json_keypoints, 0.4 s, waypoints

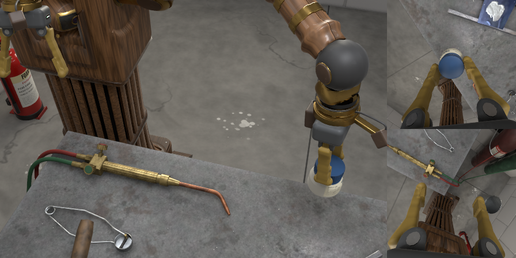R 377 106 225, 35 10 -93, 26 -96 0, 100. L 404 691 166, 4 14 -99, 97 -25 1, 49. Camera 915 596 761, -65 -20 -74, -28 96 -1
{"right": {"points": [334.8, 94.6, 336.5, 360.8, 163.9, 224.7, 392.6, 48.2, 224.7]}, "left": {"points": [399.2, 674.2, 284.5, 437.7, 682.1, 166.0, 371.1, 699.7, 165.6]}}

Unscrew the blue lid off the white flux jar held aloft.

{"right": {"points": [322.1, 112.1, 288.0, 361.1, 208.8, 203.7, 426.3, 108.1, 203.6]}, "left": {"points": [413.9, 551.7, 307.7, 447.7, 556.3, 188.8, 391.7, 577.2, 188.7]}}
